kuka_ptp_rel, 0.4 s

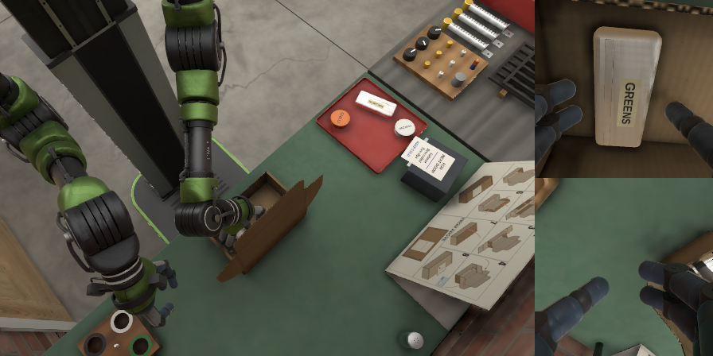R joints 0 -5 121 -19 -75 -144, 501 -243 248, 14 8 -99, -82 57 -7, 24, tips 0 -21 145, 12 20 146, -12 20 146. L joints -43 19 55 -33 -98 -41, 463 -33 32, 14 0 -99, -1 100 0, 70, tips 0 43 145, 12 -47 146, -12 -42 147. Torso joints 836. Base. Camera 702 -137 989, -30 24 -92, 69 72 -4

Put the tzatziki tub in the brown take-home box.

R: GRIP(24.4)
L: PTP_REL {A1 1.47, A2 -7.65, A3 21.85, A4 -3.99, A5 -9.09, A6 -8.35}
L: GRIP(68.8)
L: SET_index({index_x 0.0, index_y 2.3, index_z 0.0})
